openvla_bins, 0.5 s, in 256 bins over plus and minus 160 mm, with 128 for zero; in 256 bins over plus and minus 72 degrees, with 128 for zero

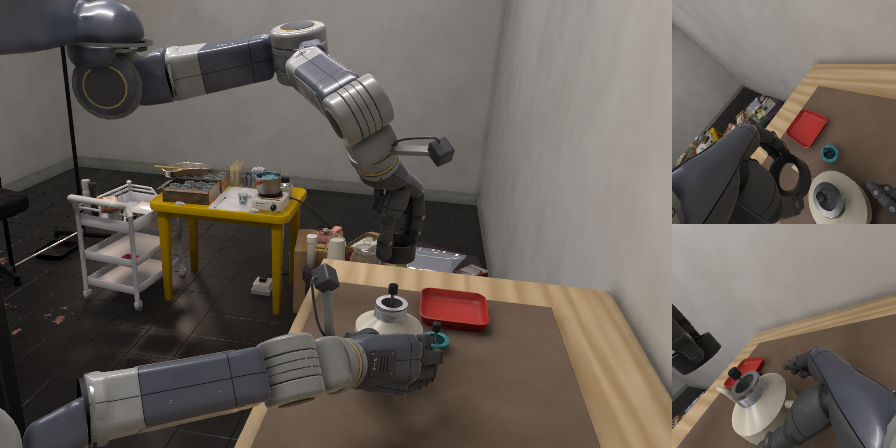R 77 165 832, 6 7 100, 100 7 -6, 96, tips 15 -10 123, 21 102 125, 4 104 125, -13 105 122, -28 103 103. L 91 27 868, -5 93 36, -55 28 -79, 50, tips 15 -12 125, 23 -76 125, 6 -77 125, -10 -43 56, -22 -42 51. Base. Camera 1388, 5 -93 -36

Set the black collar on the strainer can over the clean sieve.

128 128 127 128 128 128 255 128 128 128 128 128 128 128 128 128 128 128 128 128 128 128 123 173 118 131 67 103 93 128 128 128 128 128 128 128 128 128 128 128 128 128 128 128 128 128 128
